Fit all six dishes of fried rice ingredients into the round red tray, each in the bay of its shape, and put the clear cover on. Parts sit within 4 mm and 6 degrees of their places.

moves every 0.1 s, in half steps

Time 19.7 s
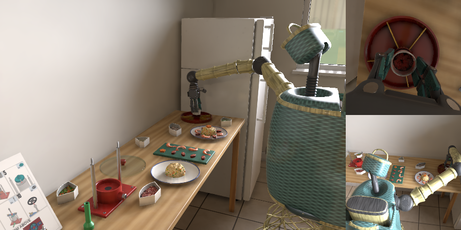C518 R542661790512599494458499409055e640575740

R502512500
R500512500
R500506498
R500500498
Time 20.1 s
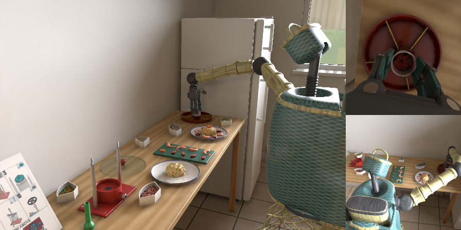C518 R542664790512599494458499409055e639576740

hold
hold
hold
R500504498
R500510498
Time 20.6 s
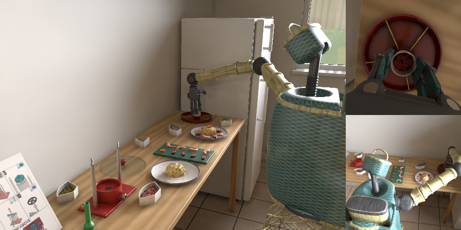C518 R542665790512599494458499409055e639576740

R500516500
R500516500
R502510498
R500504498
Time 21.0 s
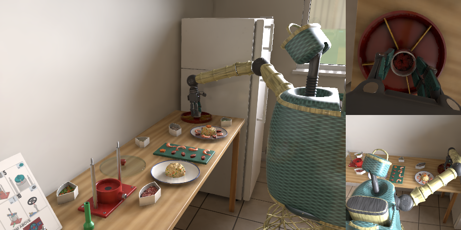C518 R542668790512599494458499409055e639577740

R500500498
hold
hold
R500500498500500502514
hold
